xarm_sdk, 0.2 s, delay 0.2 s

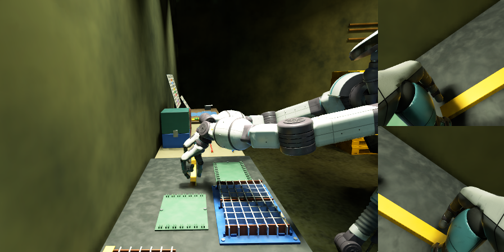R 899 -340 54, -12 -1 -99, 99 0 -12, 20, tips 21 30 153, 23 87 155, 9 54 93. L 899 -106 55, -12 1 -99, -99 1 12, 20, tips 22 -30 154, 23 -86 155, 9 -54 93. Base. Camera 869 1078 558, 3 -98 -20, -100 -3 -4
right.set_servo_cartesian([898.7, -339.9, 53.7, -173.1, 0.4, 90.1])
right.set_gripper_position(144)
right.move_thumb(21.5, 30.1, 153.4)
right.move_index(22.7, 86.8, 155.0)
right.move_middle(8.7, 54.4, 92.9)
left.set_servo_cartesian([899.1, -105.9, 54.9, 172.9, 0.3, -90.5])
left.set_gripper_position(143)
left.move_thumb(21.6, -29.9, 153.5)
left.move_index(22.5, -86.2, 155.0)
left.move_middle(9.0, -54.4, 92.8)
base.move(0.0, 0.0, 0.0)

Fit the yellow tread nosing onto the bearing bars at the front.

right.set_servo_cartesian([899.9, -354.3, 51.9, -173.1, 0.3, 90.2])
right.set_gripper_position(145)
right.move_thumb(21.7, 29.9, 153.6)
right.move_index(22.7, 86.6, 155.0)
right.move_middle(8.7, 54.5, 93.1)
left.set_servo_cartesian([900.1, -120.5, 52.0, 172.9, 0.4, -90.5])
left.move_thumb(21.8, -29.9, 153.5)
left.move_index(22.1, -86.0, 155.2)
left.move_middle(8.9, -53.7, 93.0)
